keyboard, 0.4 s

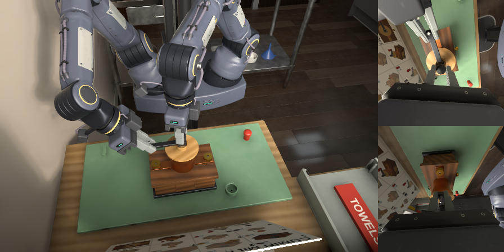R -104 569 454, 59 80 11, -18 0 98, 13. L -22 545 469, 0 100 0, 20 0 98, 25. Base. Camera 758, 0 74 68, 100 0 0

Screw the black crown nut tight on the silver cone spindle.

R> x12 L> s1 e49 x25
